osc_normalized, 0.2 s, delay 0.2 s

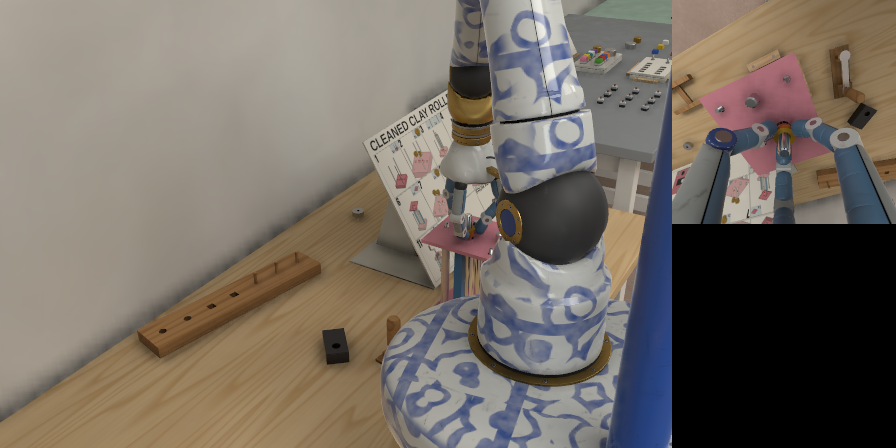R 228 -295 200, 0 0 -100, 90 43 0, 19, tips 0 -17 146, 16 9 146, -15 8 147. Base. Camera -45 716 785, 39 -78 -48, -90 -42 -5

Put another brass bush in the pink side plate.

[0.003, -0.001, -0.028, 0.000, 0.000, 0.000, 0.95, 0.000, 0.000, 0.000, 0.000, 0.000, 0.000, 0.000, 0.000, 0.000, 0.000, 0.000, 0.000]
